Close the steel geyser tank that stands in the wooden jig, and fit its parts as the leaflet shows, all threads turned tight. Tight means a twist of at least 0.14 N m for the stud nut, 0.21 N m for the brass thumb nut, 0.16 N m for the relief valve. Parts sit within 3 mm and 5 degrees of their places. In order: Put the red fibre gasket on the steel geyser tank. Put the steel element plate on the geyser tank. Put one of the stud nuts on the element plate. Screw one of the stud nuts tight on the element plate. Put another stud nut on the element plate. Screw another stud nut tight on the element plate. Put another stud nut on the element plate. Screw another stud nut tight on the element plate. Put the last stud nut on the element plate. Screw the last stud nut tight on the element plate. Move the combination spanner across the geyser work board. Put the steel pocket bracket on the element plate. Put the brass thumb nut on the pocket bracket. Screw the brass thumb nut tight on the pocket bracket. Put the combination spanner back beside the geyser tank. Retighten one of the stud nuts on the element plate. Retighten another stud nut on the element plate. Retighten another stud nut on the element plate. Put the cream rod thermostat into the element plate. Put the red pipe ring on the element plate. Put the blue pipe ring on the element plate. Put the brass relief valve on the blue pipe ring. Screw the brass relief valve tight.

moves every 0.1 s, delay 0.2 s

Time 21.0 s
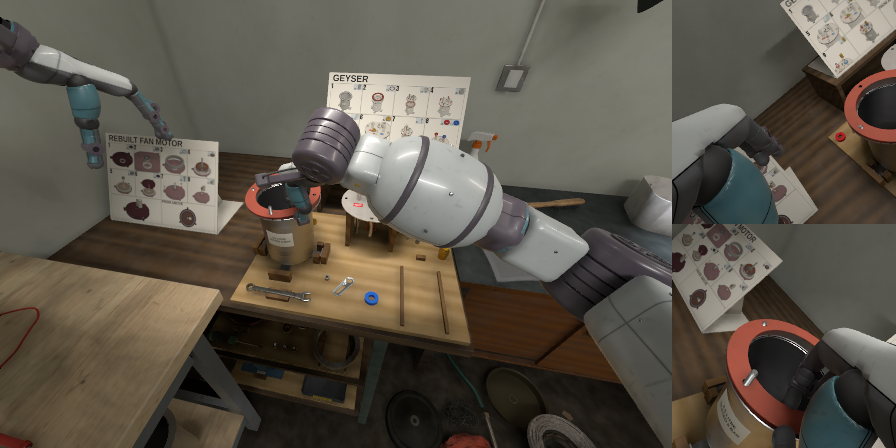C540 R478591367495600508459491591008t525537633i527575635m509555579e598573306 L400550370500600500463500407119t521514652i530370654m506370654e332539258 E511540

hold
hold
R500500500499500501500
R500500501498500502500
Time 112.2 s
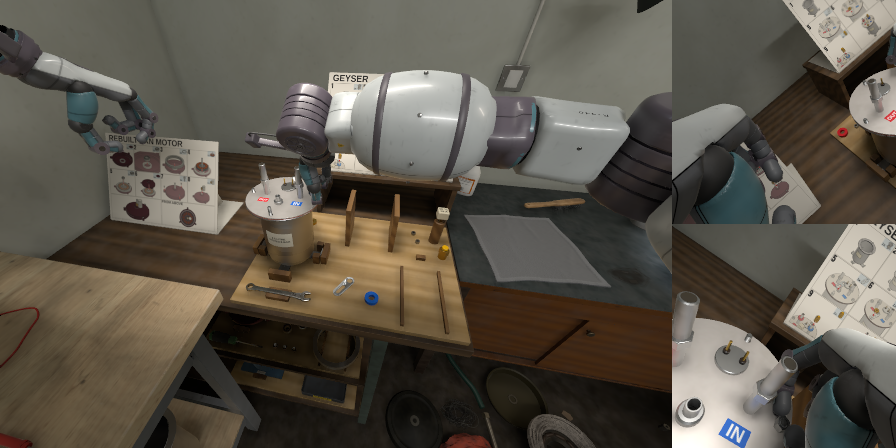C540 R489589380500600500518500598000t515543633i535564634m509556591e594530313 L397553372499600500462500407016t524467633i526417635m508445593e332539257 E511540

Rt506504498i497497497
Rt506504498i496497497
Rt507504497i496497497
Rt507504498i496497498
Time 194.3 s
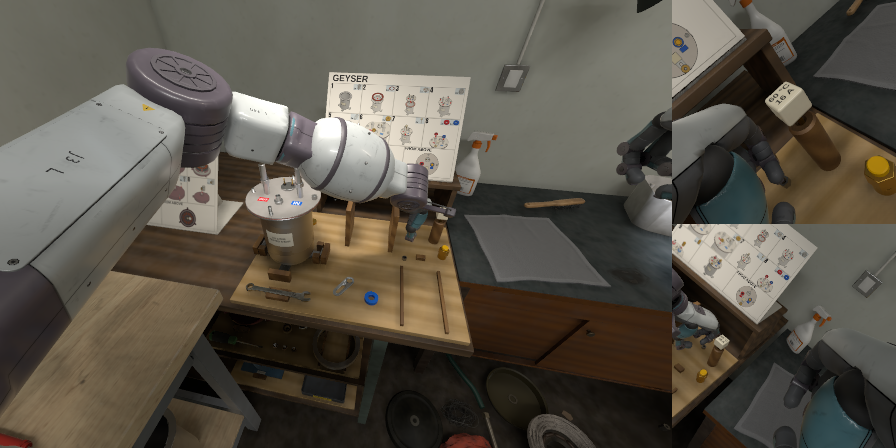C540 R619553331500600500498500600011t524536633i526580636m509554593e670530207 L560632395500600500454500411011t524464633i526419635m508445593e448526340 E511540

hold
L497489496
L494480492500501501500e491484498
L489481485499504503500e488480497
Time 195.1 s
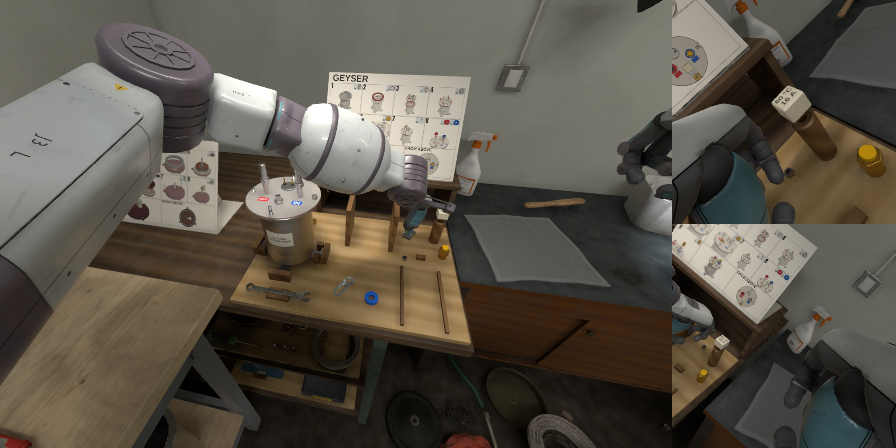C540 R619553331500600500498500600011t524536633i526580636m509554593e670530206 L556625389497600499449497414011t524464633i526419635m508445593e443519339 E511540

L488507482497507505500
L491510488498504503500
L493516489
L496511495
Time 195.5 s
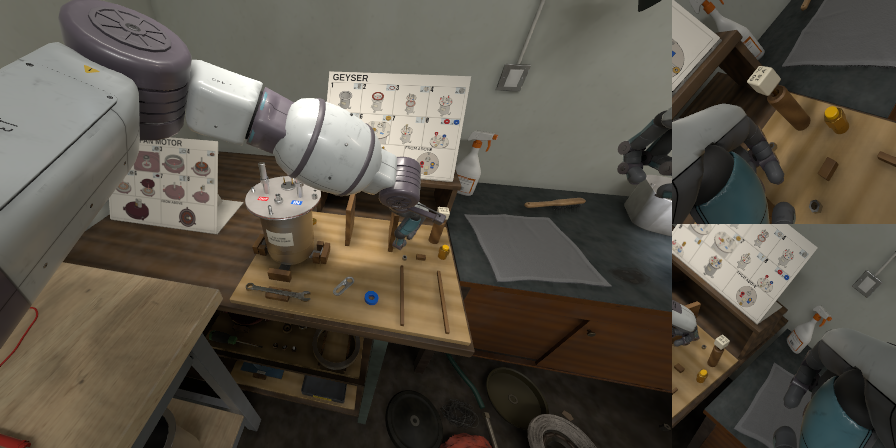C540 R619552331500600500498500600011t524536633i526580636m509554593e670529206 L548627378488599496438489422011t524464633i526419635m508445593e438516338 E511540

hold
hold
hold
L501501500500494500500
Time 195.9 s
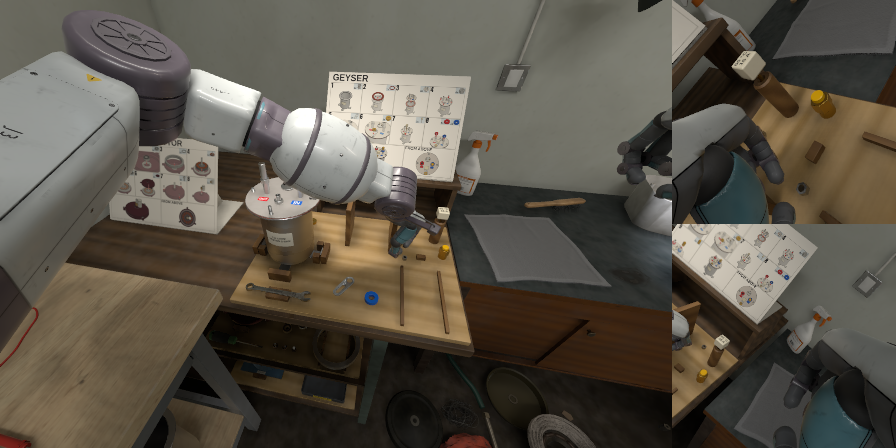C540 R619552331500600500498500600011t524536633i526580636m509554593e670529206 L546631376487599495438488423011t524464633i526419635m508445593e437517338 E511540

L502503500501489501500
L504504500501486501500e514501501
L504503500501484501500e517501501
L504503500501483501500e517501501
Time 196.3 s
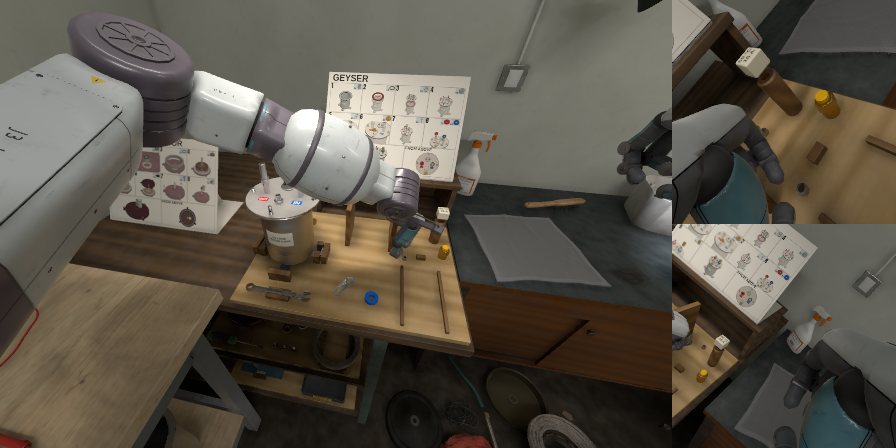C540 R619552331500600500498500600011t524536633i526580636m509554593e670529206 L547631376487599494446488417011t524464633i526419635m508445593e441518339 E511540

L504505499501484501500e518503501
L503504500502484501500
L503505500501484502500e514513502
L503503500501484502500e508521503
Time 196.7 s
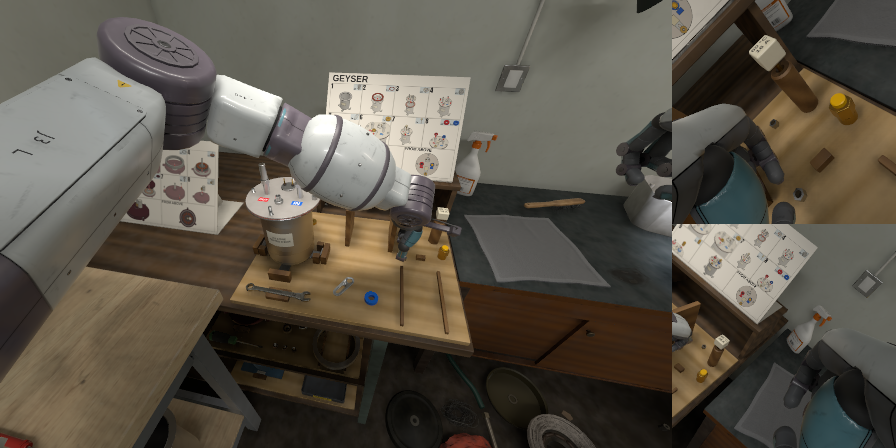C540 R619553331500600500498500600011t524536633i526580636m509554593e670529206 L549633376488599492468489406011t524464633i526419635m508445593e447519339 E511540

L502505500501485501500e505524503
L502507500501489501500e504522502
L502511500501493501500e505521502
L502508500
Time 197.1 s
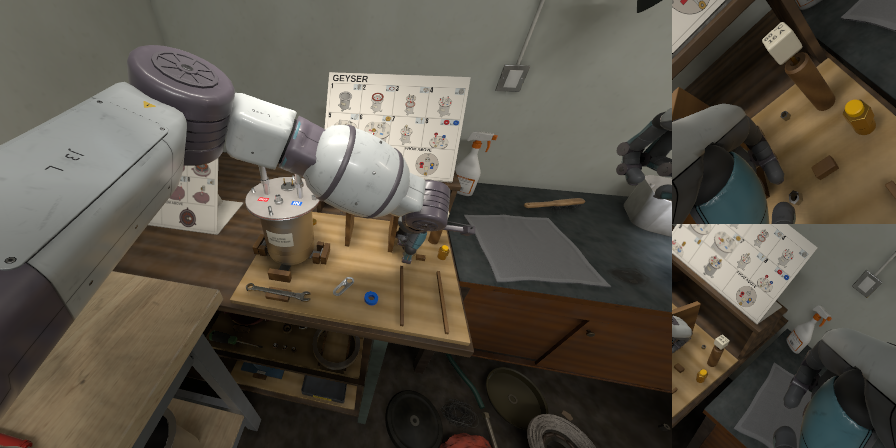C540 R619553331500600500498500600011t524536633i526580636m509554593e670529206 L550635376488599491488489401011t524464633i526419635m508445593e449526340 E511540

hold
hold
hold
hold
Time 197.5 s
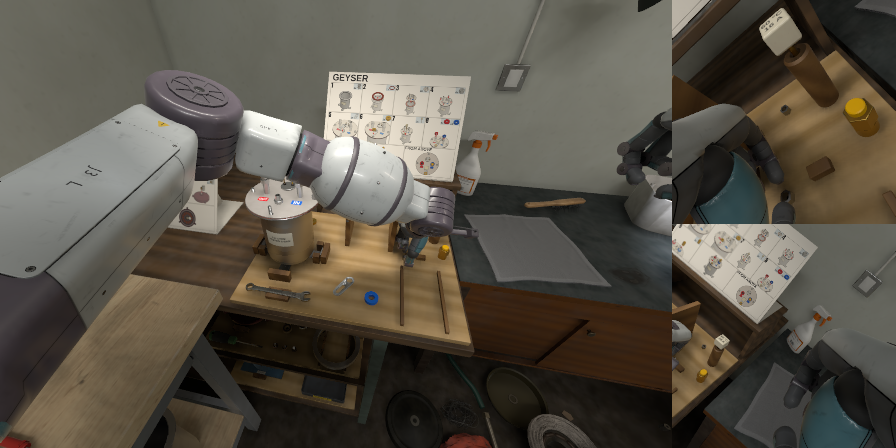C540 R619552331500600500498500600011t524536633i526580636m509554593e670529206 L550637376487599491494490401011t524464633i526419635m508445593e451531340 E511540

hold
L500501500
L500503501
L500504501
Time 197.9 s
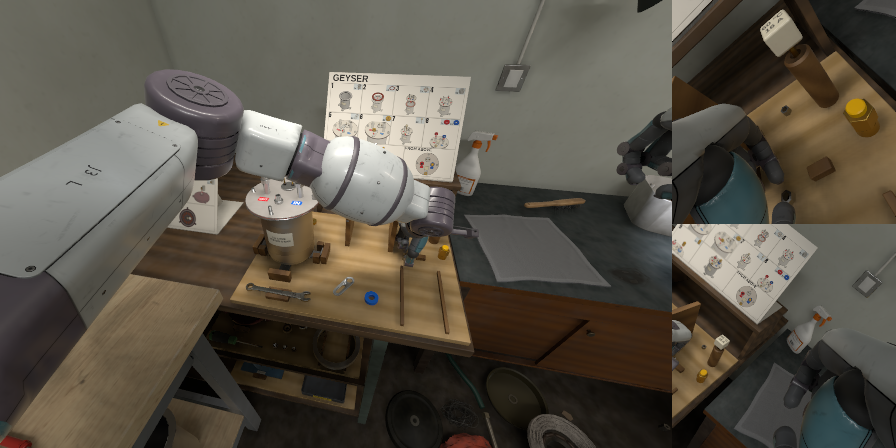C540 R619552331500600500498500600011t524536633i526580636m509554593e670529206 L550637376487599491494490401011t524464633i526419635m508445593e451531340 E511540

L500505500
L500505500
L500505500
L500505500
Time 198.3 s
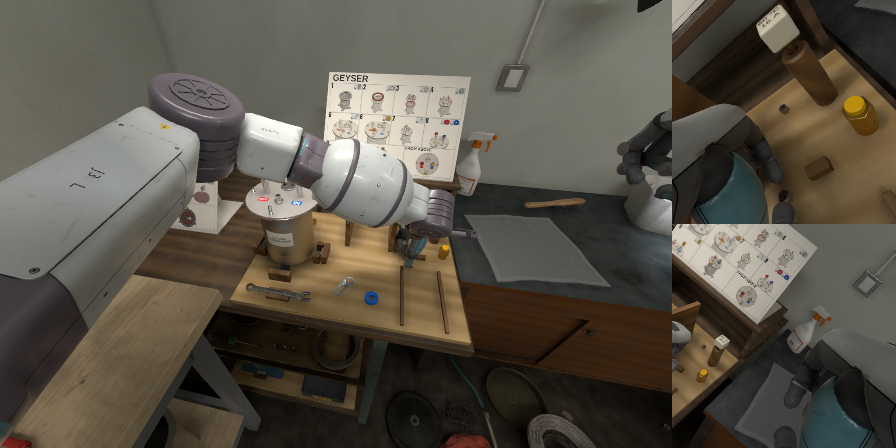C540 R619552331500600500498500600011t524536633i526580636m509554593e670529206 L550639376487599491494490401011t524464633i526419635m508445593e451533341 E511540

L500505500
L500500500
hold
hold
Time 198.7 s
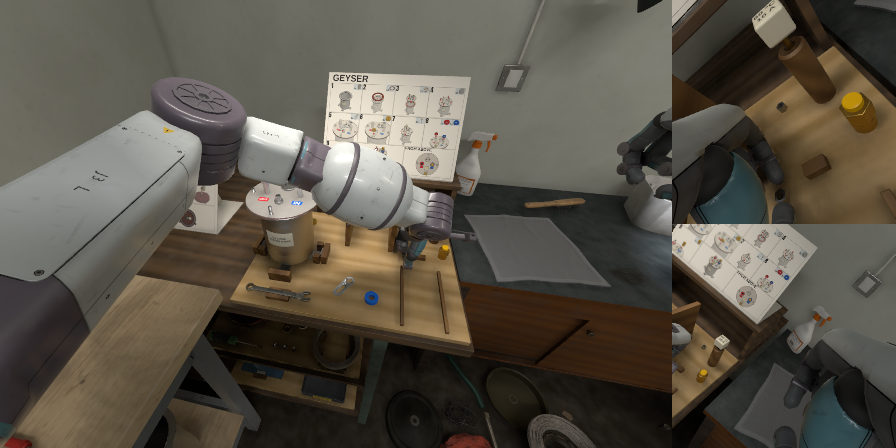C540 R619552331500600500498500600011t524536633i526580636m509554593e670529206 L550640376488599491494490401011t524464633i526420635m508445593e451534341 E511540

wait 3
Lt500499500i499501500
Lt500496500i500504500
Lt500495500i501505500
Li501505500
Li501505500
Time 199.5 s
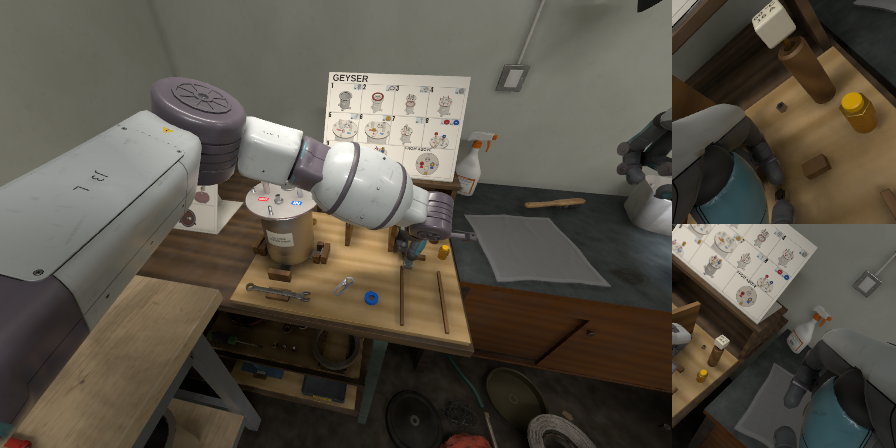C540 R619552331500600500498500600011t524536633i526580636m509554593e670529206 L550640376487599491494490401008t524461633i526422635m508445593e451534341 E511540

Lt500498500i500505500
Lt500497500i500505500
Lt499496500i500505500
L499501500t500499499i500501499
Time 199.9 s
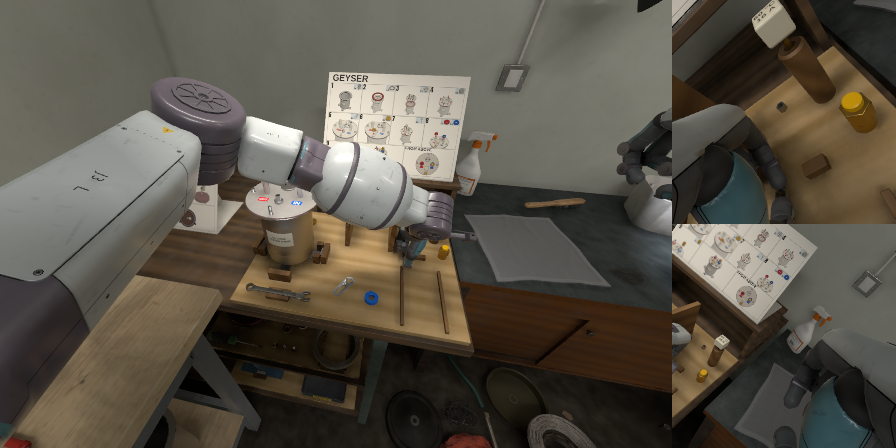C540 R619552331500600500498500600011t524536633i526580636m509554593e670529206 L550640376487599491494490401001t524458634i527428635m508445593e451534341 E511540

Lt501498498i501502498m500501497
Lm500501496
Lt501496498i501504499m500500496
Li500504499m500500496
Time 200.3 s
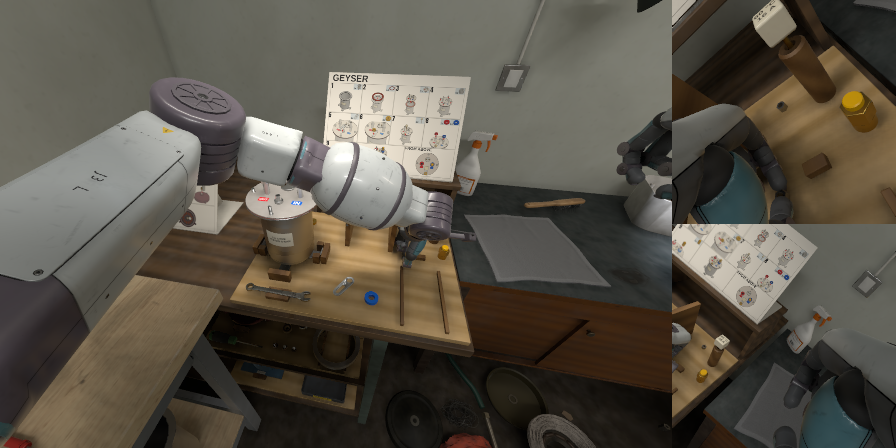C540 R619552331500600500498500600011t524536633i526580636m509554593e670529206 L550640376487599491494490401000t524458633i527429635m509446591e451534341 E511540

L500501500
L500502500
Lt500495498i501504498m500500498
L500501500i501505498m500499497
hold
Lt501493498i501506497m500499497
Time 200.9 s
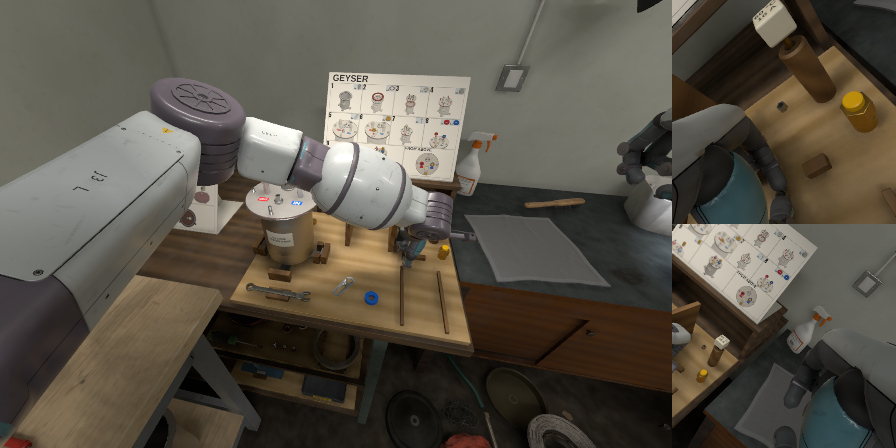C540 R619552331500600500498500600011t524536633i526580636m509554593e670529206 L550640376487599491494490401000t524457633i527429635m509446585e451534341 E511540

hold
Lt501492497i501507496m500500497
L500500500
L500491500
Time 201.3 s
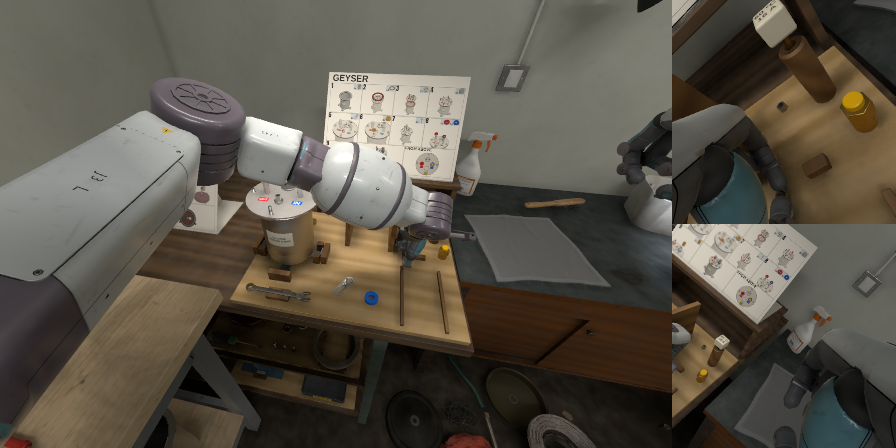C540 R619552331500600500498500600011t524536633i526580636m509554593e670529206 L550640376487599491494490401000t524457633i527429635m509444582e451534341 E511540

L500479500m500500498
L500464500e494477498
L500453499499500500500e493470497
L501445500e492467496
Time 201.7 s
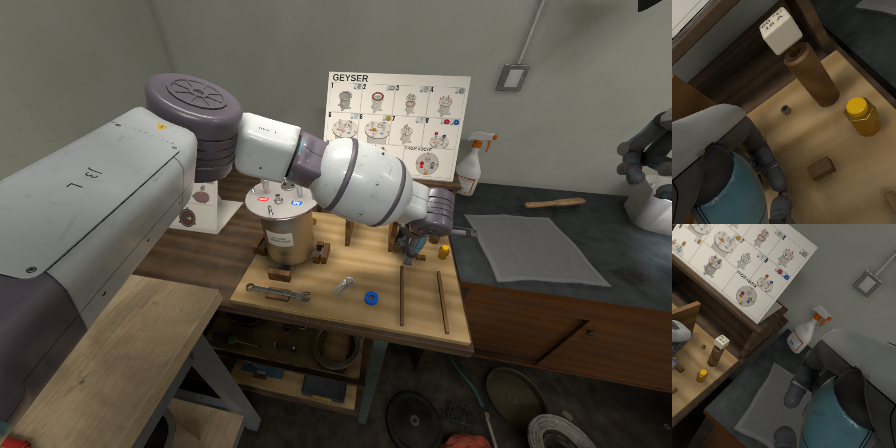C540 R619552331500600500498500600011t524536633i526580636m509554593e670529206 L550636376487599491494490401000t524457633i527430635m509445580e450532340 E511540

L500445499e492471496
L499442501e491468494
L495444502e489468493
L488449503
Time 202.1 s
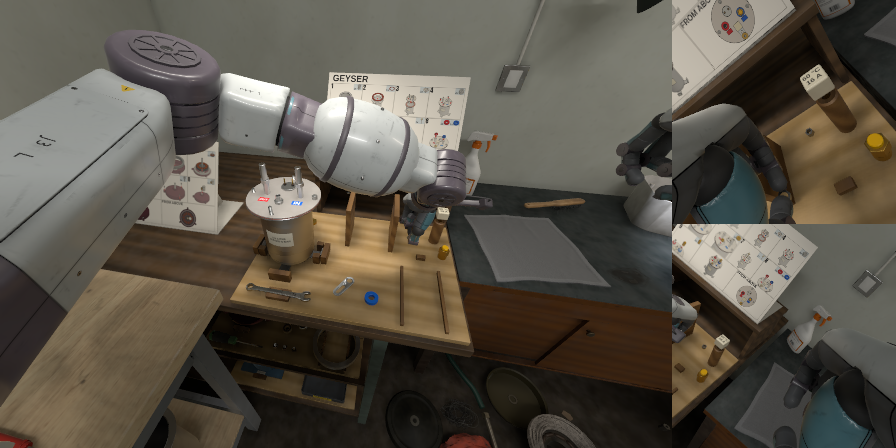C540 R619553331500600500498500600011t524536633i526580636m509554593e670529206 L550612376488599491494490401000t524457633i527430635m509445579e446516338 E511540

L481451507500502500500
L477463508500507500500
L477475509500512499500e467490494
L477484509500516499500e465495494
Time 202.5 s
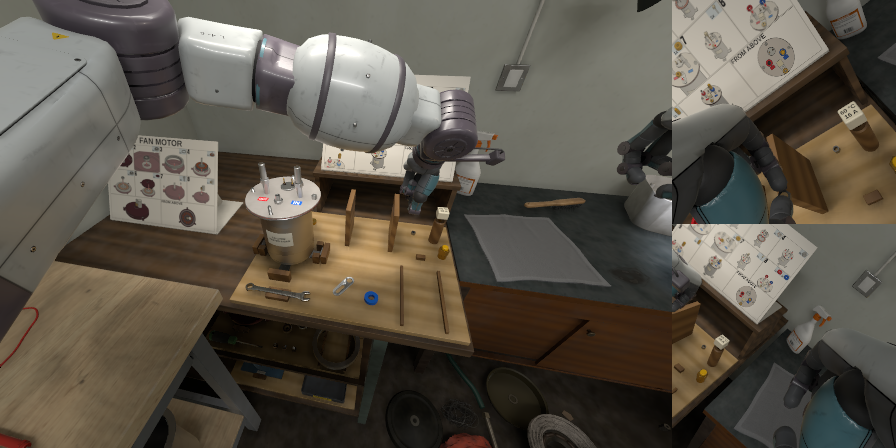C540 R619552331499600500498500600011t524536633i526580636m509554593e670529206 L544590378488599491492490401000t524457633i527430635m509445579e435506335 E511540

L475487510500517499500e461499493
L472491510500517499500e459505493
L469493511500517499500e460506492
L467494512500517499500e460508491
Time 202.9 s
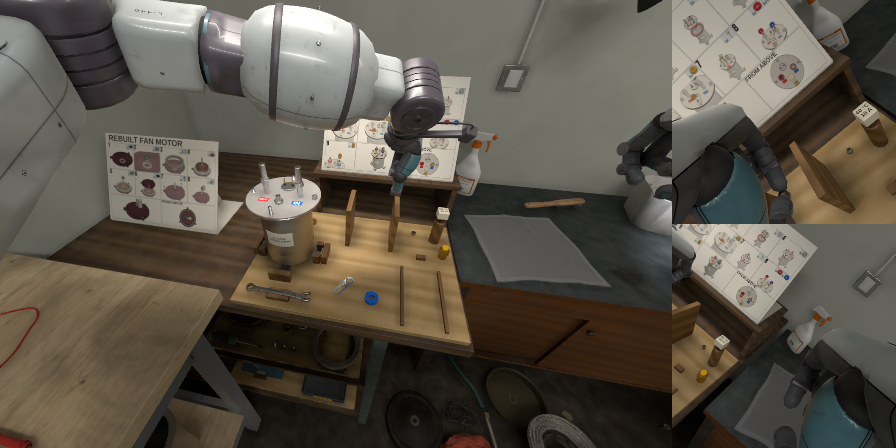C540 R619552331499600500498500600011t524536633i526580636m509554593e670529206 L534583382487599495469491405000t524457633i527430635m509445579e419505332 E511540

L466497512499517499500e460510490
L465497512499516499500e462510489
L465497513500516500500e464509488
L465497513500517500500e467510488
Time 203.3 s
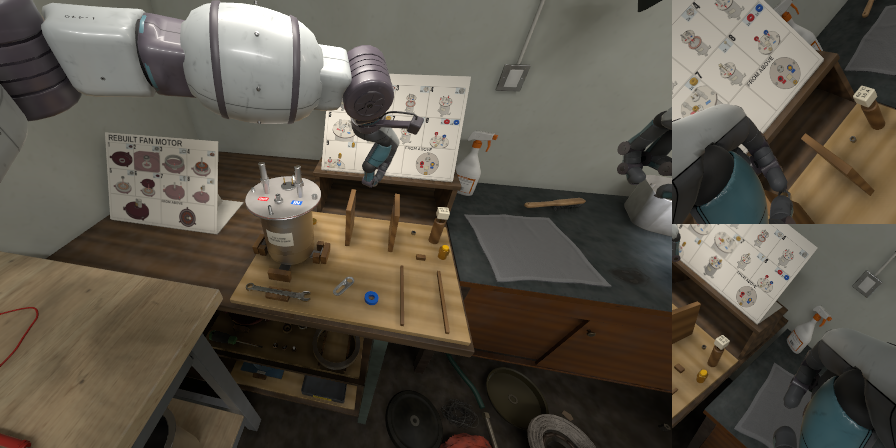C540 R619552331499600500498500600011t524536633i526580636m509554593e670529206 L522581387487599498449491415000t524457633i527430635m509445579e407508329 E511540

L465497513500517500500
L465497512500517500500
L465497513500517500500
L466497513500517501500
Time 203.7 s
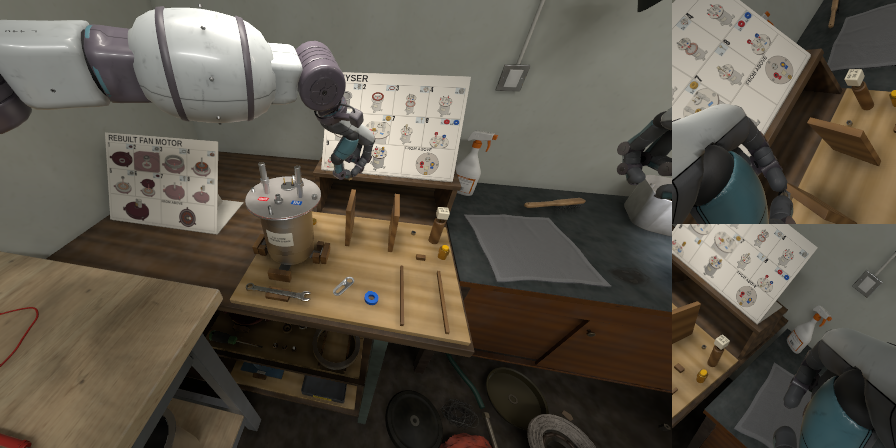C540 R619552331499600500498500600011t524536633i526580636m509554593e670529206 L507580392487599501430492430000t524457633i527430635m509445579e392512324 E511540

L467498512500517501500e482509491
L469498511500517501500
L471498511500517501500
L474500510500517501500
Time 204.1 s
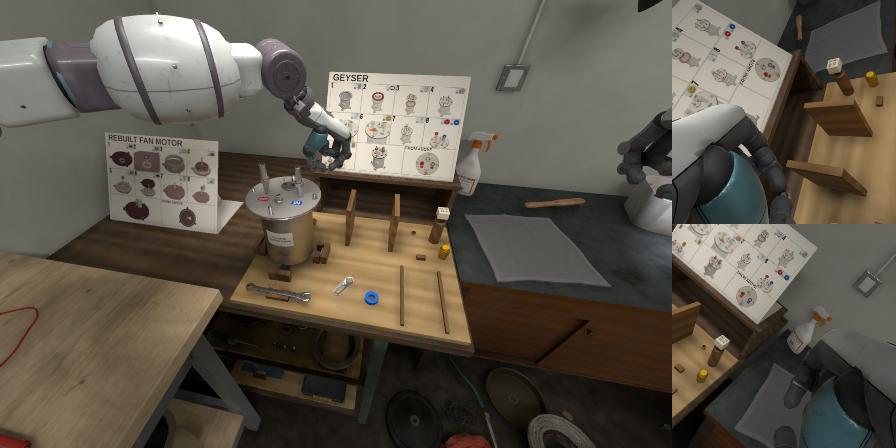C540 R619552331500600500498500600011t524536633i526580636m509554593e670529206 L491579398487599506413492452000t524457633i527430635m509445579e381519319 E511540

L476500509500516501500
L479501508500513502500
L480502507500510502500e497503498
L481506506500506501500
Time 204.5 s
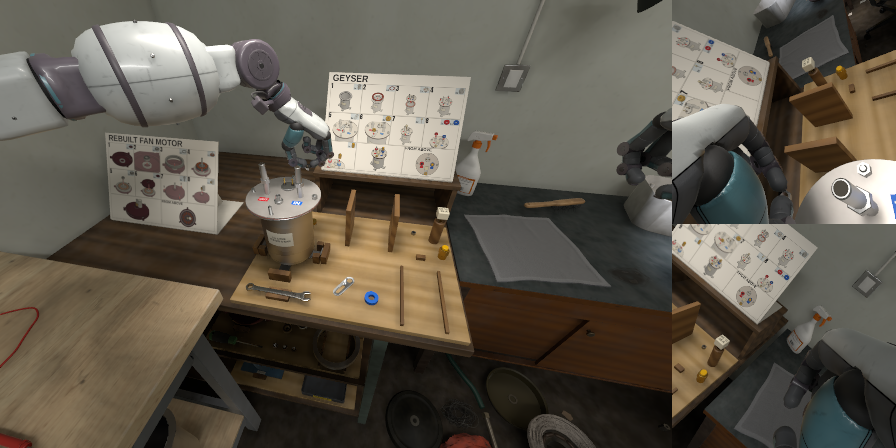C540 R619552331500600500498500600011t524536633i526580636m509554593e670529206 L481578402488599509405491472000t524457633i527430635m509445579e378523318 E511540

L483510506
L489509505
L495504503
hold
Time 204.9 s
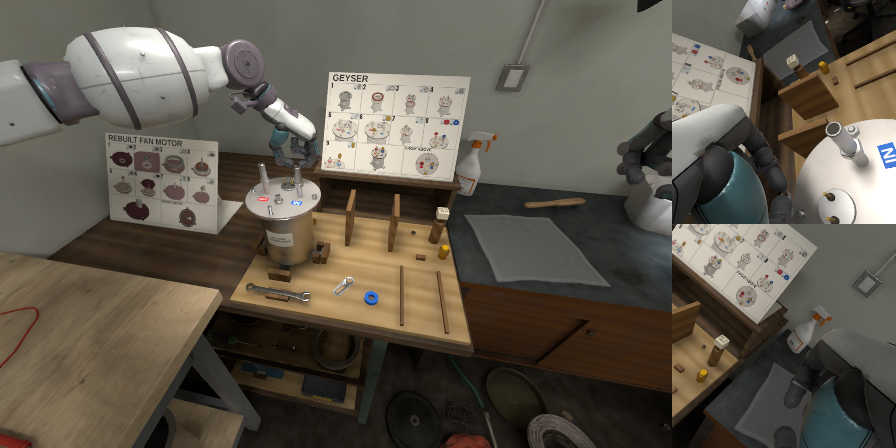C540 R619552331500600500498500600011t524536633i526580636m509554593e670529206 L472581405488599510402490481000t524457633i527430635m509445579e376526317 E511540

hold
hold
hold
L500501500
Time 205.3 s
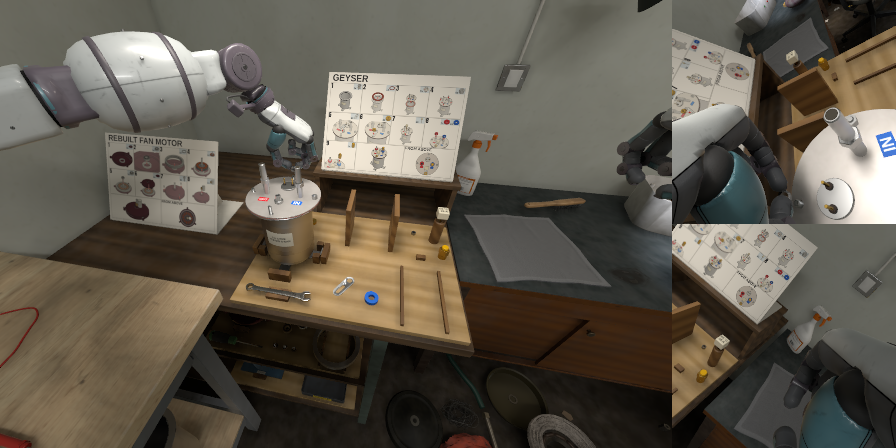C540 R619552331500600500498500600011t524536633i526580636m509554593e670529206 L472582405488599510402490481000t524457633i527430635m509445579e376526317 E511540

L500503500
L500505499
L500506499
L500505500
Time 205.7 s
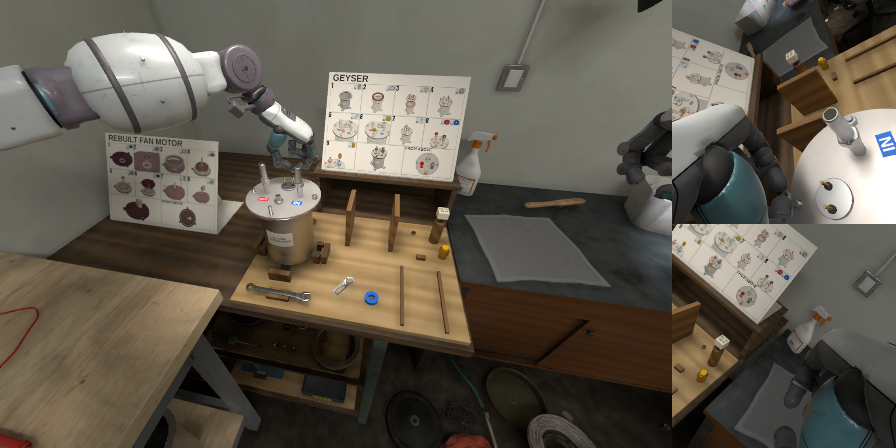C540 R619552331500600500498500600011t524536633i526580636m509554593e670529206 L472583405488599510402490481000t524457633i527430635m509445579e376526317 E511540

L499505500
L499505500
L500505500
L500505500
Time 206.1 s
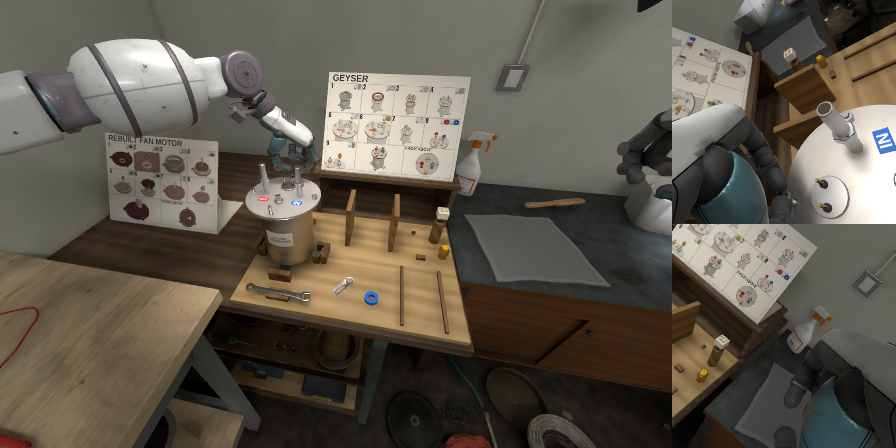C540 R619552331500600500498500600011t524536633i526580636m509554593e670529206 L472585405487599510402490481000t524457633i527430635m509445579e375527317 E511540

L500507500499500500500
L500506500
L501506500
L500500500
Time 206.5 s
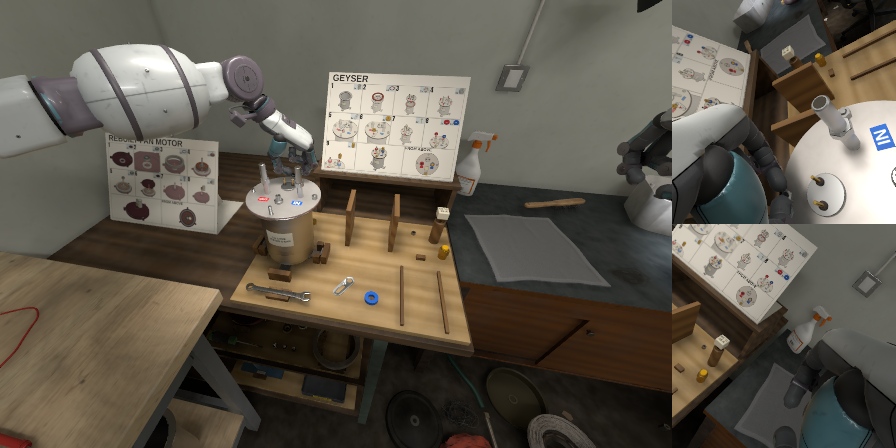C540 R619552331500600500498500600011t524536633i526580636m509554593e670529206 L472587405488599510402490481000t524457633i527430635m509445579e375528317 E511540

hold
hold
hold
hold
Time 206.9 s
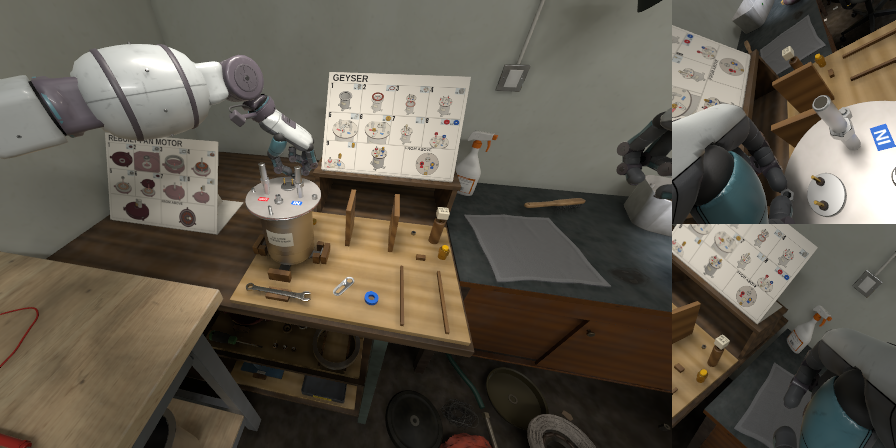C540 R619552331500600500498500600011t524536633i526580636m509554593e670529206 L471586405488599509402490481000t524457633i527430635m509445579e375528317 E511540

hold
L501500500t502496498i501503499m500499500
L502500501501500499500t501497499m500500501
L502501502t501496498i500503499
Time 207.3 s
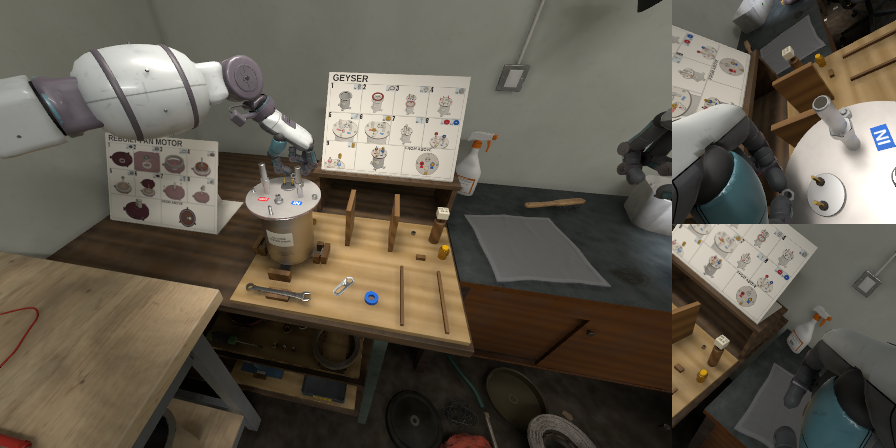C540 R619552331500600500498500600011t524536633i526580636m509554593e670529206 L472586405488599509402490481000t524457633i527430635m509444579e376528317 E511540

L500500500500500500500m500500502
L500500500m500500501
hold
hold
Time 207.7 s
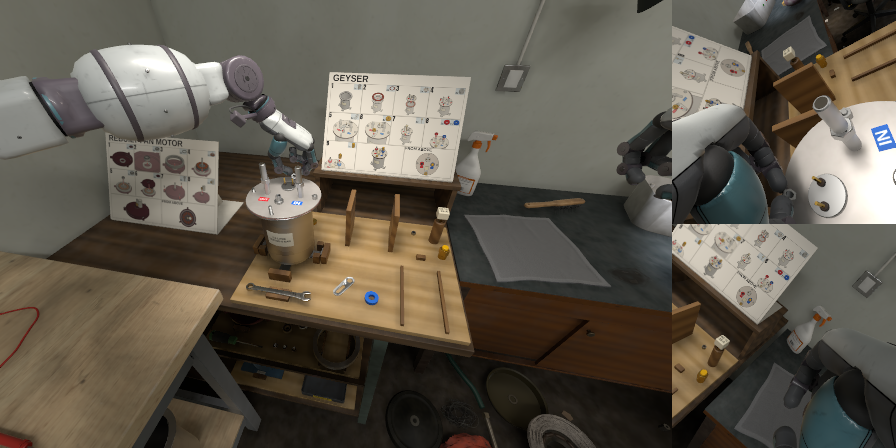C540 R619552331500600500498500600011t524536633i526580636m509554593e670529206 L472586405488599510402490481000t525457633i527431635m509444580e375529317 E511540

Lm500500499
hold
L501500500t501496499
Lm500500501
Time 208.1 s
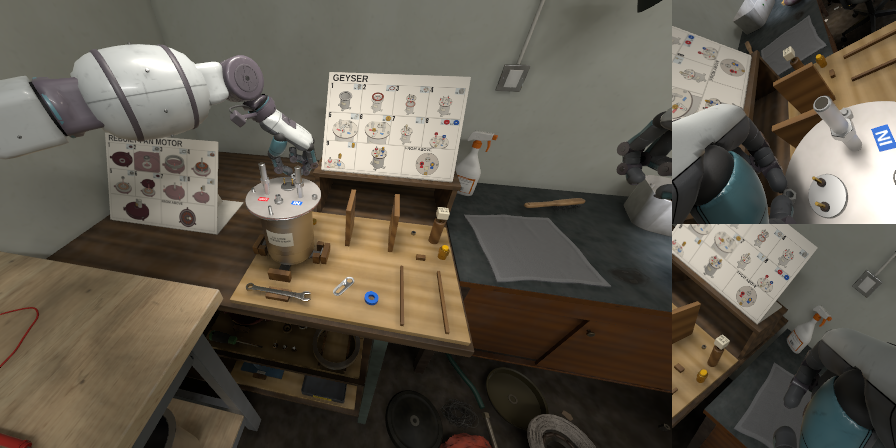C540 R619552331500600500498500600011t524536633i526580636m509554593e670529206 L472586405488599510402490481000t525457633i527431635m509444580e375529317 E511540

L500499499
L499501498
L499504499
L499506500m500500501
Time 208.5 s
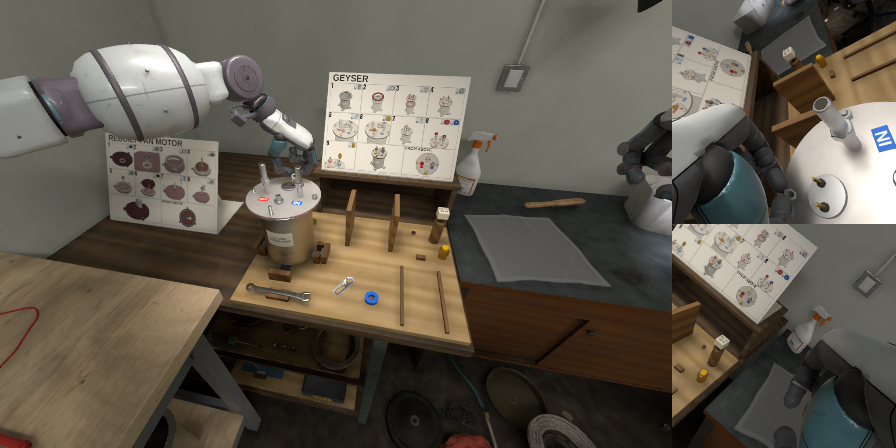C540 R619552331500600500498500600011t524536633i526580636m509554593e670529206 L472586405488599510402490481000t525457633i527430635m509444580e375529317 E511540

L500505500t499498499i500502500
L500500500
hold
Lt500497499i500503499m500501501
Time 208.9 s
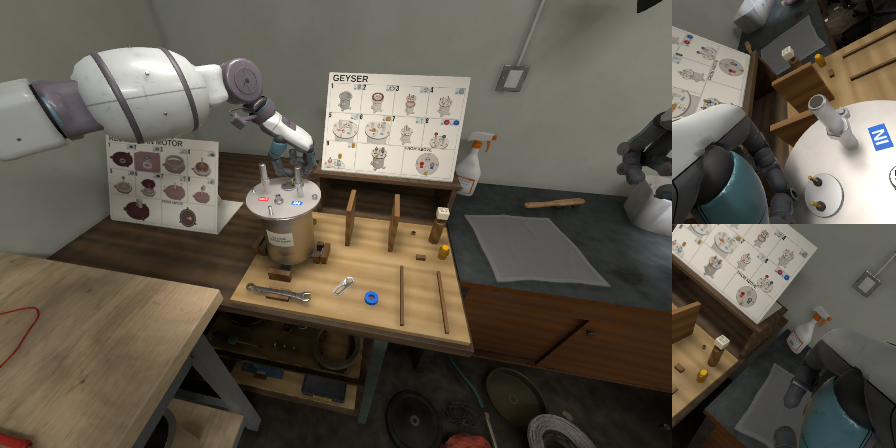C540 R619552331500600500498500600011t524536633i526580636m509554593e670529207 L472587404488599510402490481000t524455633i527432635m509445581e375529317 E511540

hold
hold
hold
L499500501
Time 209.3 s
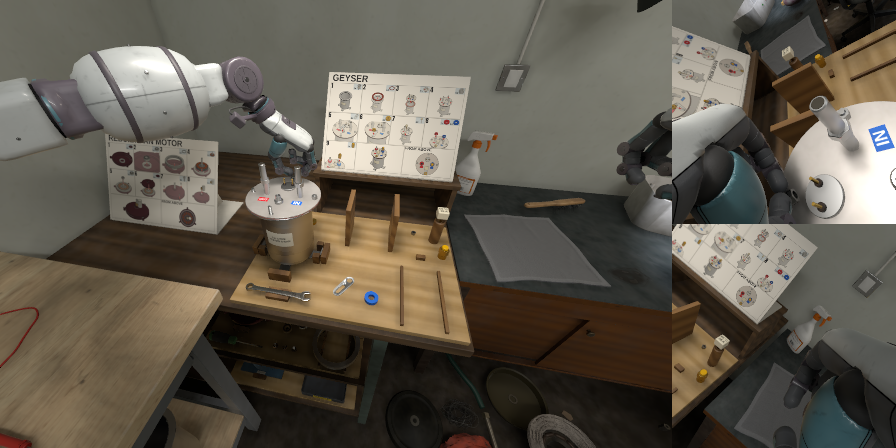C540 R619552331500600500498500600011t524536633i526580636m509554593e670529206 L472587404488599510402490481000t524454632i528433635m509446582e375529317 E511540

L498500502m500500501
L498500502500499500500t501497500
L498502501t500497500i500502499
L499503500t500497499i500503499
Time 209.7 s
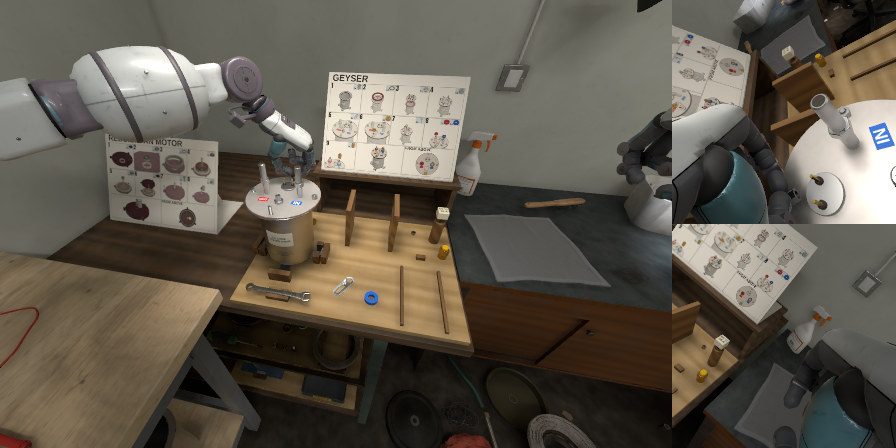C540 R619552331500600500498500600011t524536633i526580636m509554593e670529206 L471587405488599510402490480000t525453632i528434634m509446583e375529317 E511540

Li500502499
L500503500t500499500m500500501
L500500501
Lm500500501
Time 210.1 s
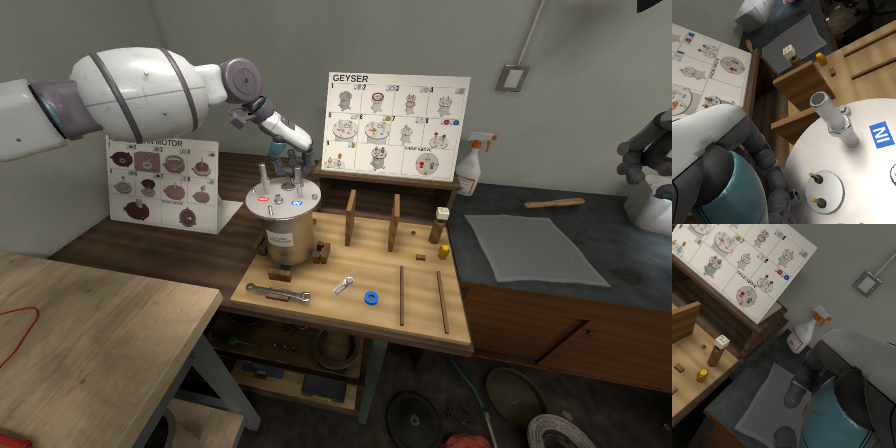C540 R619552331500600500498500600011t524536633i526580636m509554593e670529207 L471587405488599510403490480000t524451631i528435634m509446583e375529317 E511540

L500501500i500502499
Lt500498499i500503499
Lt501497499m500499499
Li501504498m500499498
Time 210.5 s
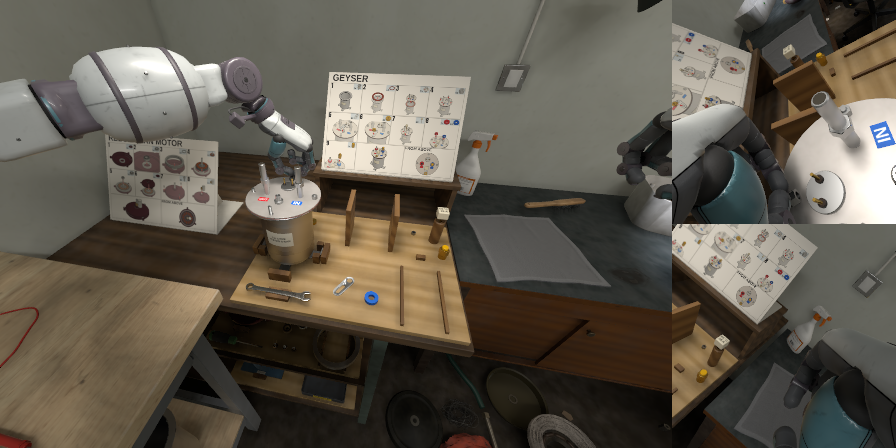C540 R619552331500600500498500600011t524536633i526580636m509554593e670529206 L471587405488599510403490480000t524451632i528435634m509446584e375529317 E511540

Lt501498500i501503499
L500499502
L499493506499503499500i500502499
L498485510498505498500m500501501
L497477514497507498500t500497499i500503499
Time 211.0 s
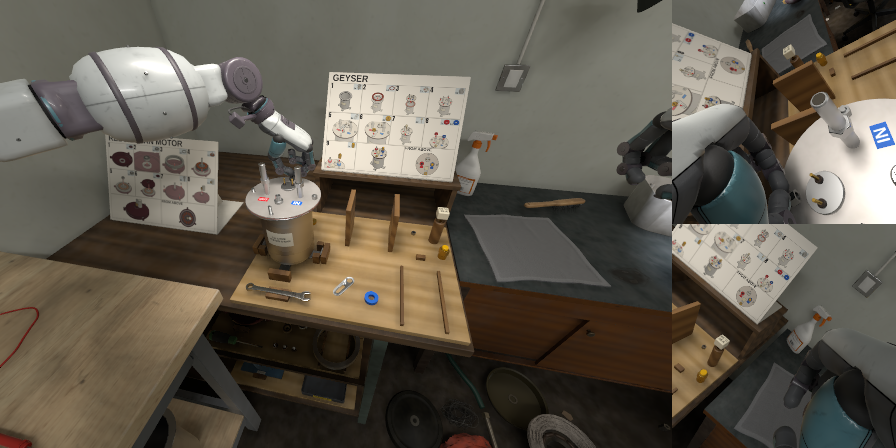C540 R619552331500600500498500600011t524536633i526580636m509554593e670529206 L471587405488599510402490480000t525451632i528435635m509445582e376530317 E511540

L497473517496509497500
L496472518496511497500t501496498i501504498m500499499e523494515
L496474518496511497500t501495498i501505497m500499498e525493515
L497477515496510497500m500499498e524494513
